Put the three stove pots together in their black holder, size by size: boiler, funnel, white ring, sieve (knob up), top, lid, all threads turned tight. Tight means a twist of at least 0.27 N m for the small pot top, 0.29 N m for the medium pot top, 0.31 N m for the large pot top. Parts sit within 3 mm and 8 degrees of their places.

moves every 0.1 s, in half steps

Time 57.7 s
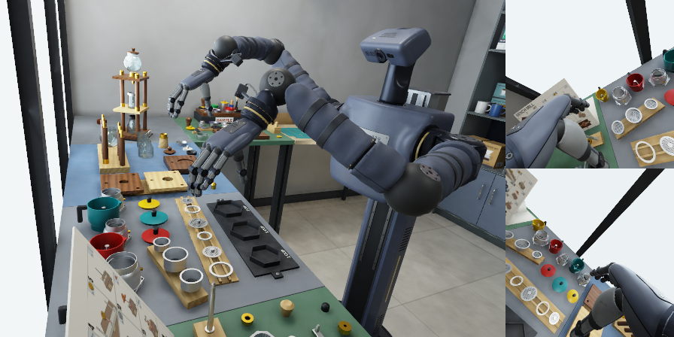C520 R460554498500600500417500444096t515488623i521606624m504606625r487607622l472604602e519504583 L491566403500600500583500556096t515512623i521394624m504394625r487393622l472396602e577552383

hold
R500498500 L500498500
R500490500e500490500 L500490500e500490500
R500480500e500480500 L500480500e500480500
R500472500e500472500 L501472502e500472500
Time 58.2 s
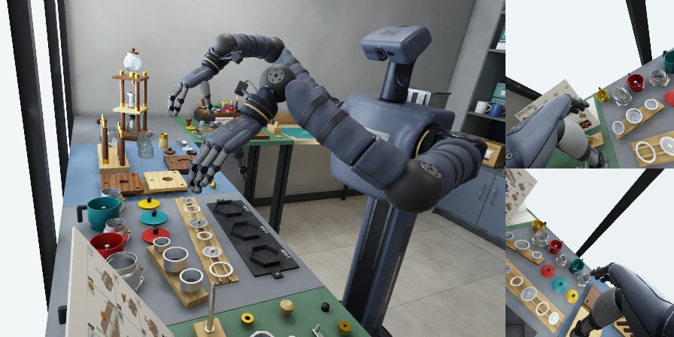C520 R460551498500600500417500444096t515488623i521606624m504606625r487607622l472604602e519502583 L491564403500600500583500556096t515512623i521394624m504394625r487393622l472396602e577549383

R503464501e500466500 L501466502e500466500
R502456499e500460500 L500456500e500458500
R500450500e502456499 L502450499e498454501
R500452500e502456499 L502452499e498456501
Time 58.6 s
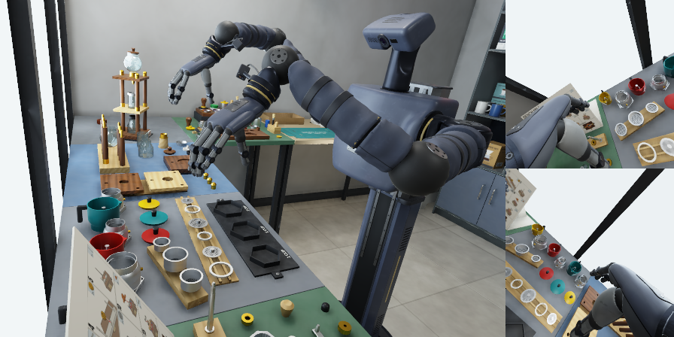C520 R460544498500600500417500444096t515488623i521606624m504606625r487607622l472604602e519494582 L491556403500600500583500556096t515512623i521394624m504394625r487393622l472396602e577541383

R500454500e500458500 L500454500e498458501
R500458500e500458500 L500458500e500458500
R500460500e500458500 L500460500e500458500
R502458499e500458500 L500458500e500458500
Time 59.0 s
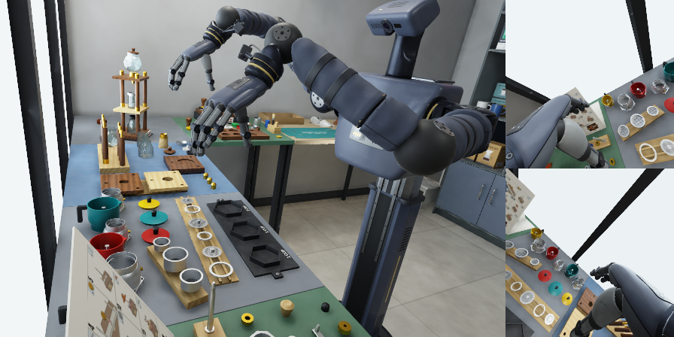C520 R460533498500600500417500444096t515488623i521606624m504606625r487607622l472604602e519484582 L491545403500600500583500556096t515512623i521394624m504394625r487393622l472396602e576531383

R502458499e500458500 L500456500e500458500
R501460502e500460500 L502460499e500460500
R501462502e500460500 L502462499e502462499
R500460500e500460500 L500460500e500460500
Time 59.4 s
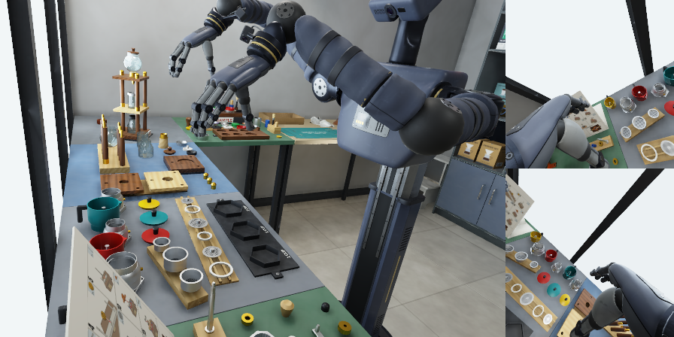C520 R460524498500600500417500444096t515488623i521606624m504606625r487607622l472604602e519475583 L491536403500600500583500556096t515512623i521394624m504394625r487393622l472396602e576522383

R500460500e500460500 L500460500e500460500
R500460500e500460500 L500462500e500460500
R500458500e500460500 L500460500e500460500
R502460499e500460500 L500460500e500460500
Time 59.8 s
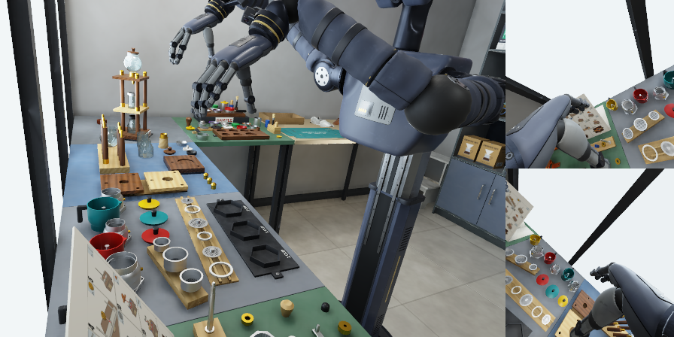C520 R460515498500600500417500444096t515488623i521606624m504606625r487607622l472604602e519467582 L491528403500600500583500556096t515512623i521394624m504394625r487393622l472396602e576513383

R502460499e500460500 L501458502e500460500
R500462500e500460500 L503460501e500462500
R500460500e500460500 L500460500e500460500
R500460500e500460500 L500462500e500460500
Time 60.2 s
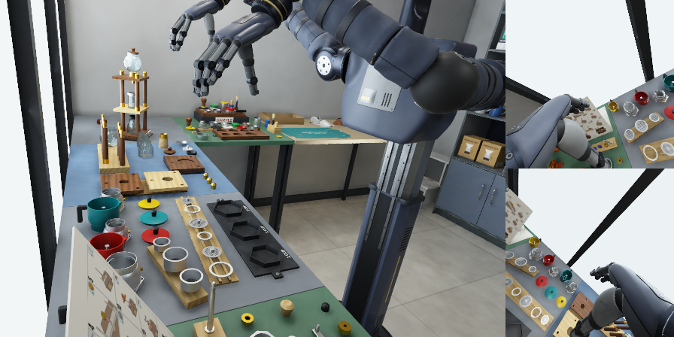C520 R460506498500600500417500444096t515488623i521606624m504606625r487607622l472604602e519458582 L491519403500600500583500556096t515512623i521394624m504394625r487393622l472396602e576505383

R500462500e500460500 L500462500e500460500
R500462500e500460500 L502462499e500462500
R502460499e498462501 L502460499e500460500
R502458499e500460500 L500458500e500458500
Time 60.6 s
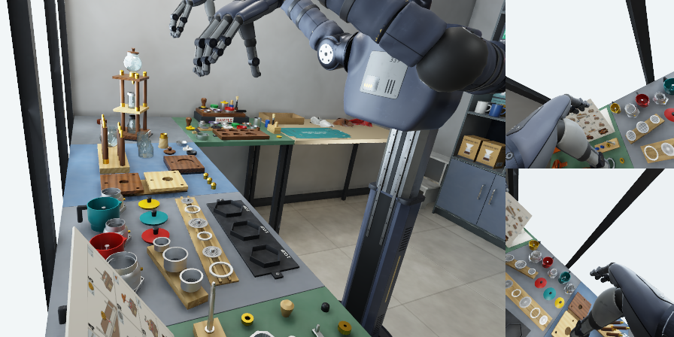C520 R460499498500600500417500444096t515488623i521606624m504606625r487607622l472604602e519449582 L491511403500600500583500556096t515512623i521394624m504394625r487393622l472396602e576496383

R500458500e500460500 L500458500e500460500
R500460500e500460500 L500462500e500462500
R501468502e498462501 L500470500e502466499
R501478502e498468501 L500478500e502472499
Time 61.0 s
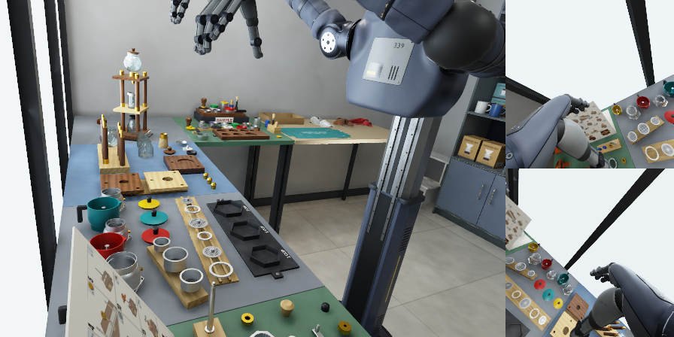C520 R460489498500600500417500444096t515488623i521606624m504606625r487607622l472604602e519440583 L491502403500600500583500556096t515512623i521394624m504394625r487393622l472396602e577488383

R500488500e498482501 L500486500e502484499
hold
R500498500 L500498500
hold
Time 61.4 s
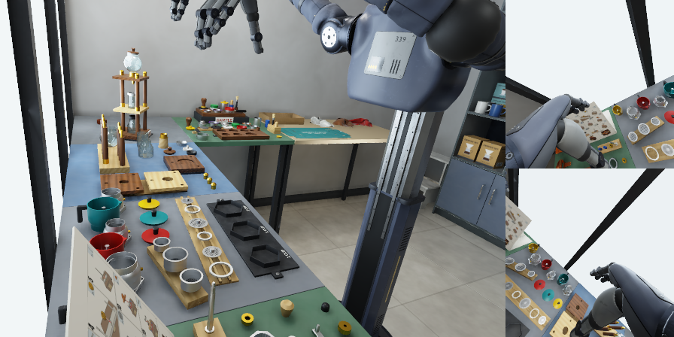C520 R460488498500600500417500444096t515488623i521606624m504606625r487607622l472604602e519438583 L491501403500600500583500556096t515512623i521394624m504394625r487393622l472396602e577486383

hold
hold
B500500501
B500500509
B500500521
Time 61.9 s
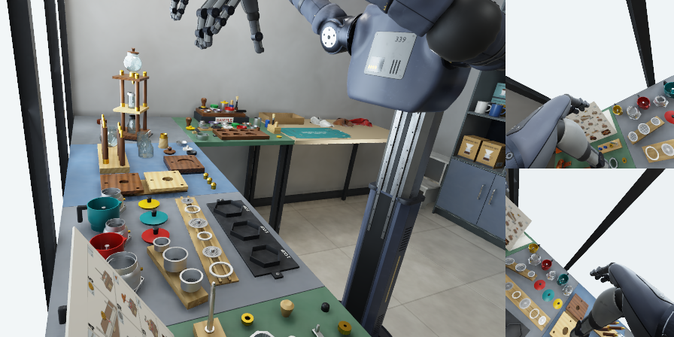C520 R460488497500600500418500443096t515488623i521606624m504606625r487607622l472604602e518438582 L491500403500600500582500557096t515512623i521394624m504394625r487393622l472396602e578486383

R499500496 L502500496 B500500535
B500500547
R504498492 L504500492 B500500557
B500500565
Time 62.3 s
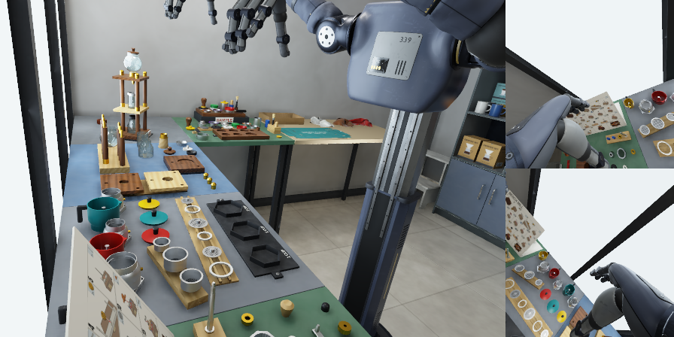C520 R461488480500600500425500434096t515488623i521606624m504606625r487607622l472604602e508438568 L503500390500600500575500566096t515512623i521394624m504394625r487393622l472396602e594486378

R503498498 B500500571
L503498501 B500500574
B500500575
B500500574
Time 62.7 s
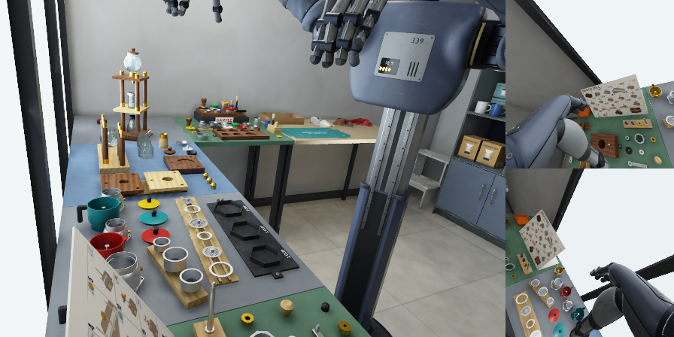C520 R471488442500600500443500418096t515488623i521606624m504606625r487607622l472604602e496438543 L534500365500600500557500582096t515512623i521394624m504394625r487393622l472396602e621486377

B500500570
B500500564
B500500556
B500500546
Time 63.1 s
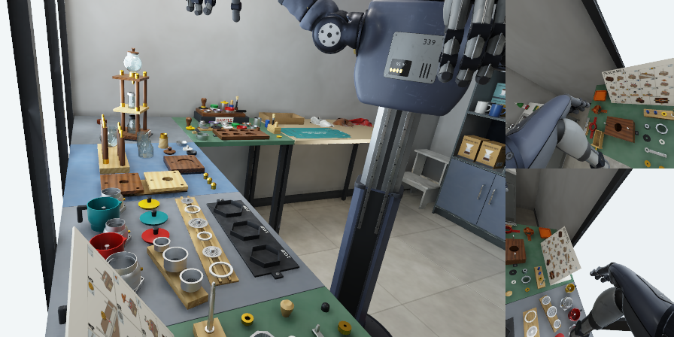C520 R486488415500600500460500408096t515488623i521606624m504606625r487607622l472604602e490438518 L562500351500600500540500592096t515512623i521394624m504394625r487393622l472396602e646486380

L498498504 B500500534
L495500503 B500500521
R495500503
R496500505 L495500503 B508500496
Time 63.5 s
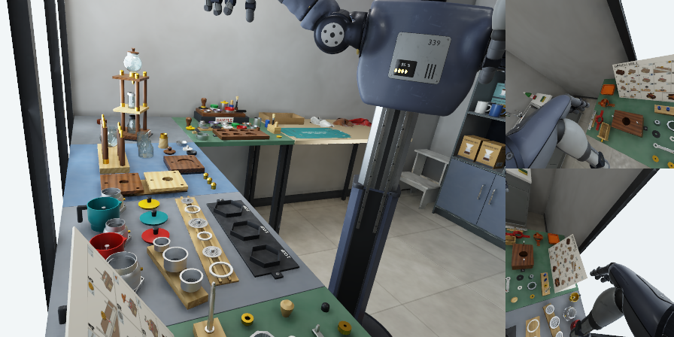C520 R492488406500600500467500406096t515488623i521606624m504606625r487607622l472604602e489438509 L573501348500600500533500594096t515512623i521394624m504394625r487393622l472396602e654486383

R496500505 B521500485
B536499475
L491506487 B546499468
L489508483 B552498465
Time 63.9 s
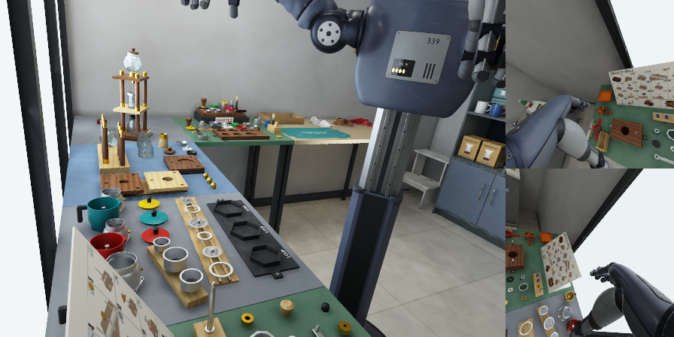C520 R482487403500600500461500408096t515488623i521606624m504606625r487607622l472604602e485438505 L558500340500600499539501592096t515512623i521394624m504394625r487393622l472396602e641486368

B553498465
R498498504 B549499468
B540499475
B528499480
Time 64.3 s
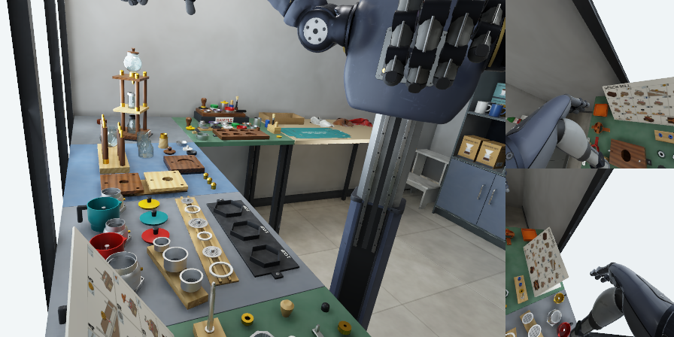C520 R463488395501600501452501412096t515488623i521606624m504606625r487607622l472604602e478438498 L533501325500600500548499588096t515512623i521394624m504394625r487393622l472396602e620486347

R510494508 L510494508 B513500490
hold
hold
hold
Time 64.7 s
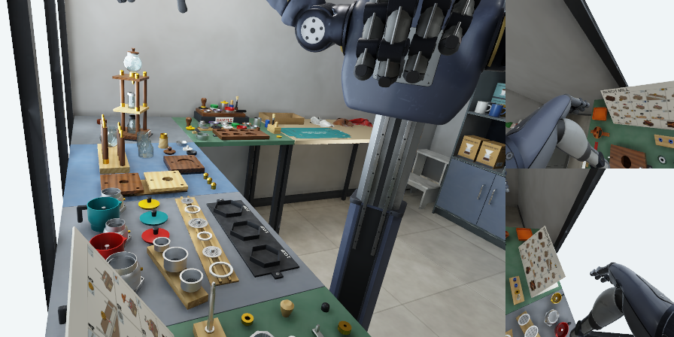C520 R461488395500600500451500413096t515488623i521606624m504606625r487607622l472604602e477438497 L530500324500600500549500587096t515512623i521394624m504394625r487393622l472396602e616486343

hold
hold
hold
hold
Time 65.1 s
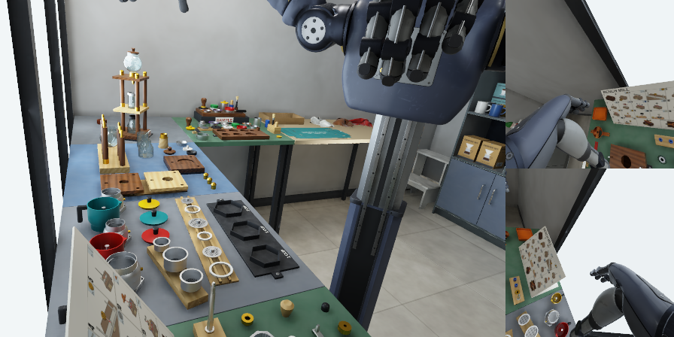C520 R461488395500600500451500413096t515488623i521606624m504606625r487607622l472604602e477438497 L530501324500600500549500587096t515512623i521394624m504394625r487393622l472396602e616486343

Ri501500500m501500500r500484501l500495502
Ri502500500r500456492l502471507
Rm502500500r502437465l506442491
Ri502500500r503451448l507441464
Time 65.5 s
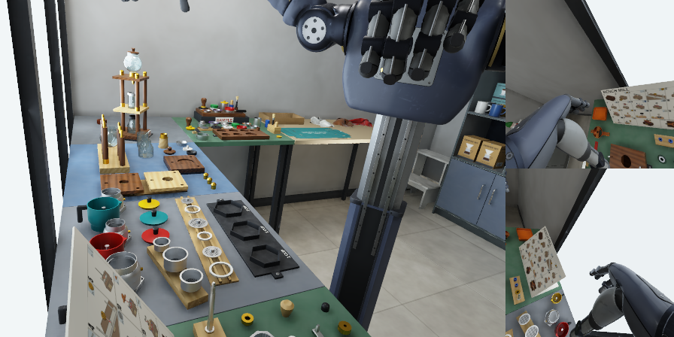C520 R462487396500600500451500413096t515488623i523605624m505606625r488562613l474574608e477438497 L530500324500600500549500587096t515512623i521394624m504394625r487393622l472396602e616486343

Rr502477457l505466455
Rl501492465
Rl500500488
Rr500500498l501500498
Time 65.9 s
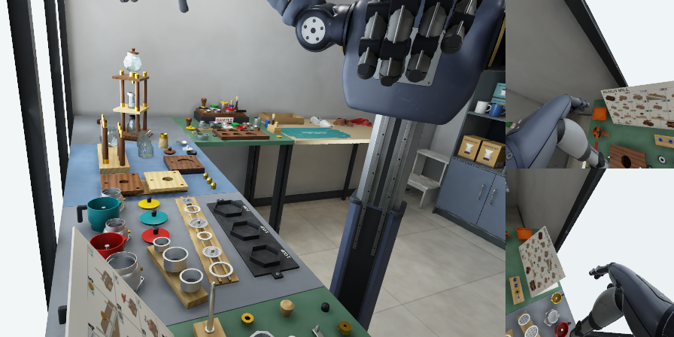C520 R461488395500600500451500413096t515488623i524605624m506606625r490539570l478539562e477438497 L530500324500600500549500587096t515512623i521394624m504394625r487393622l472396602e616486343

R498498501r500500498l501500498
R488502503
R474506508497498499500r500500498l500500498
R460510515496496501500l500500499
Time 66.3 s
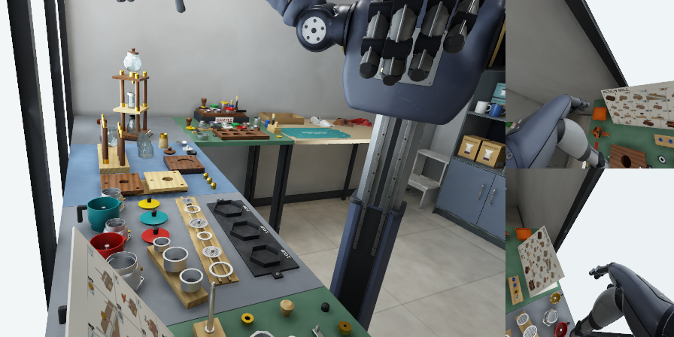C520 R459488396500600499451500413096t515488623i524605624m506606625r490539568l479539560e476440499 L530500324500600500549500587096t515512623i521394624m504394625r487393622l472396602e616486343

R447514521494496502500
R434520527492496503500r500501499e477558530
R421532534492496503500e474572532
R414546541495496503500e476580533
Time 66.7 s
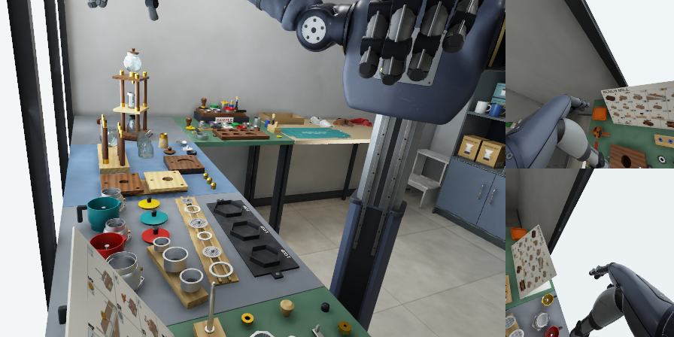C520 R445493402499600494454494411096t515488623i524605624m506606625r490540567l479539560e471452505 L530500324500600500549500587096t515512623i521394624m504394625r487393622l472396602e616486343

R410562549495496503500
R409578554496496505500
R413596561498496504500
R423612564499496503500
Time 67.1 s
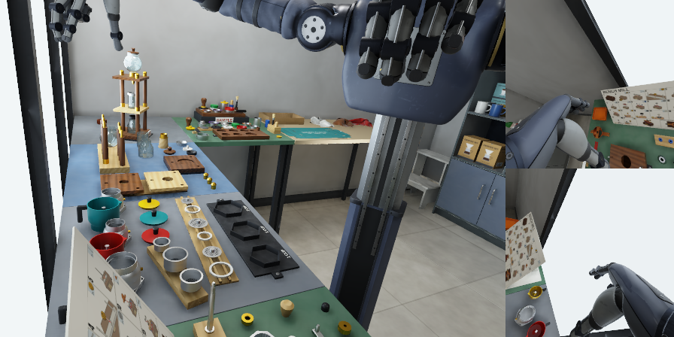C520 R425509413497600491457491410096t515488623i524605624m506606625r490540567l479539560e468473512 L530500324500600500549500587096t515512623i521394624m504394625r487393622l472396602e616486343

R434628564499494503500
R448642562502494503500
R463650559506494501500
R481654554507492500500
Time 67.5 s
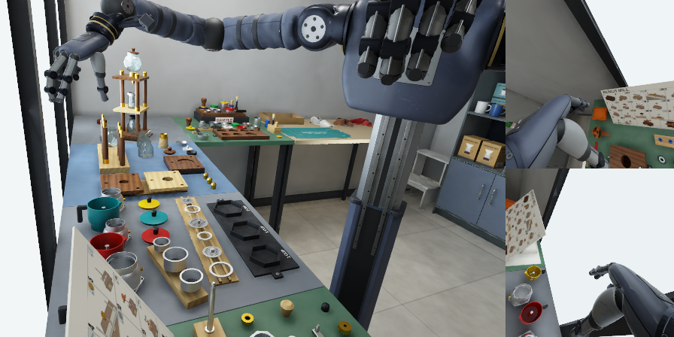C520 R413540427496600492461491408096t515488623i524605624m506606625r490540567l479539560e470499516 L530500324500600500549500587096t515512623i521394624m504394625r487393622l472396602e616486343

R498652547507490500500e531594506
R512646543507490500500e534594501
R522636533506490498500e537586497
R528622527506490498500e534572494
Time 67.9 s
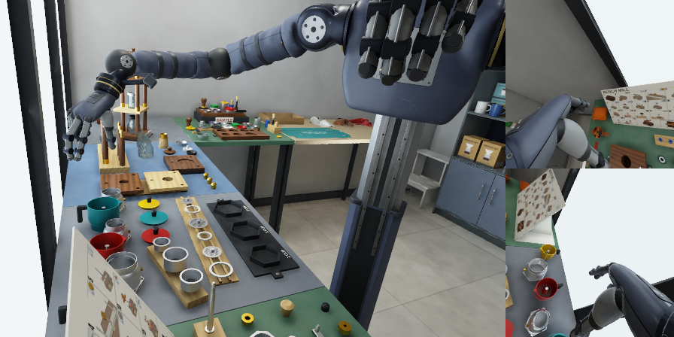C520 R415572436498600497468496405096t515488623i524605624m506606625r490540567l479539560e477519517 L530500324500600500549500587096t515512623i521394624m504394625r487393622l472396602e616486343

R529602519506492498500e532560493
R531582513503494498500e527546494
R526562509503494498500e520534494
R518538505
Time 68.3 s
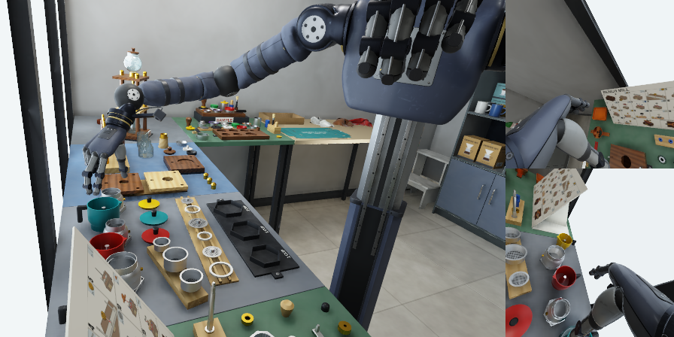C520 R420590439500600499473499404096t515488623i524605624m506606625r490540567l479539560e483530515 L530500324500600500549500587096t515512623i521394624m504394625r487393622l472396602e616486343

R508516502500498500500
R503504501
hold
hold
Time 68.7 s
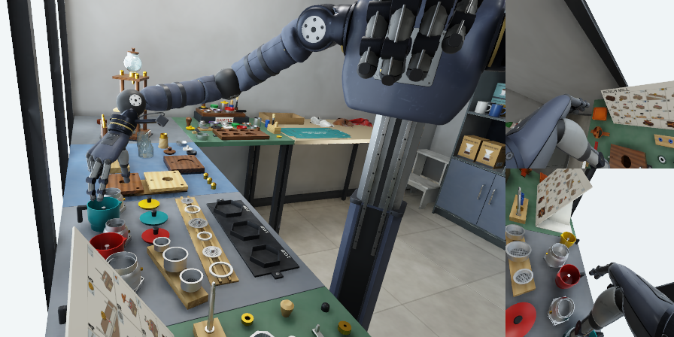C520 R422593440500600500474500403096t515488623i524605624m506606625r490540567l479539560e484531515 L530500324500600500549500587096t515512623i521394624m504394625r487393622l472396602e616486343

hold
R500488500t500508501i500489501m500492500
R500482500t500512501i500485501m500488500
R501510502t500512501i500487500m500488500
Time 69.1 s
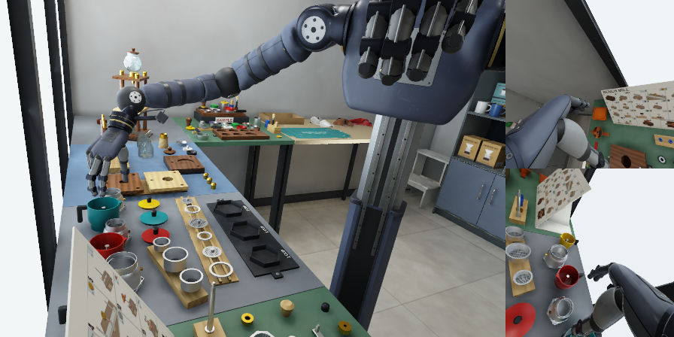C520 R422591440500600500474500403083t515497624i524593626m506597625r490540567l479539560e484530516 L530500324500600500549500587096t515512623i521394624m504394625r487393622l472396602e616486343

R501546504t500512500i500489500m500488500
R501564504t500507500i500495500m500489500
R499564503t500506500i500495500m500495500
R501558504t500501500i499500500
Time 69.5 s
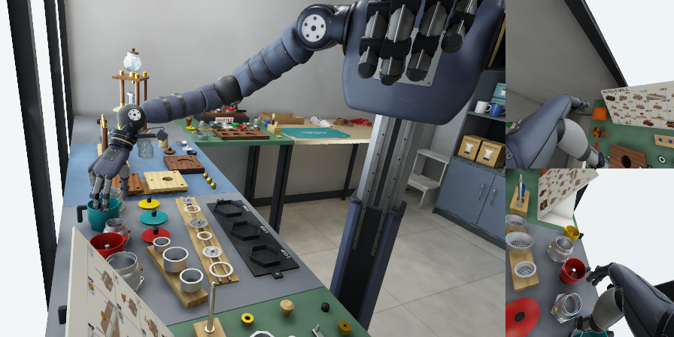C520 R422605441500600500474500403065t515506624i524585625m506587625r490540567l479539560e486536512 L530500324500600500549500587096t515512623i521394624m504394625r487393622l472396602e616486343

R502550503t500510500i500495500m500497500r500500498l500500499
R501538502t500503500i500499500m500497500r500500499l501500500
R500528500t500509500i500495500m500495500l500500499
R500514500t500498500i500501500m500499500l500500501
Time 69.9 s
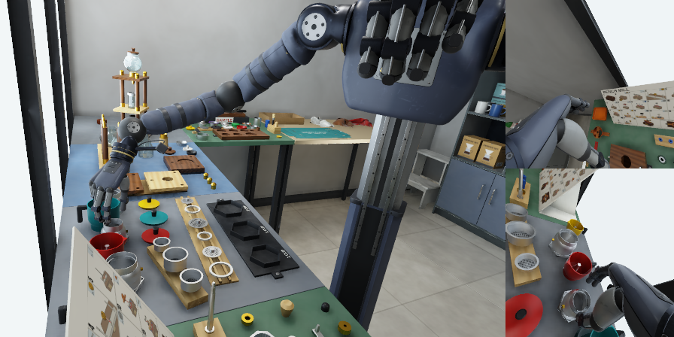C520 R422613441500600500474500403055t515513624i524582625m506583625r490540566l479539559e487539508 L530500324500600500549500587096t515512623i521394624m504394625r487393622l472396602e616486343

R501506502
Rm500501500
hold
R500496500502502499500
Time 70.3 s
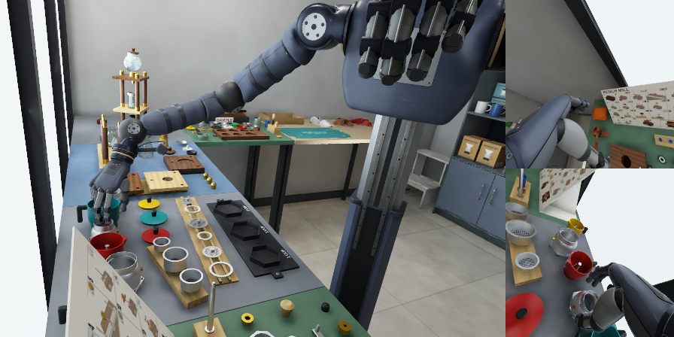C520 R422613441500600500474500403059t515510624i524584625m506584625r490540566l478539560e487540507 L530500324500600500549500587096t515512623i521394624m504394625r487393622l472396602e616486343

R497482499502504499500
R489470498500506500500
R477482498500514500500
R467502498500520500500
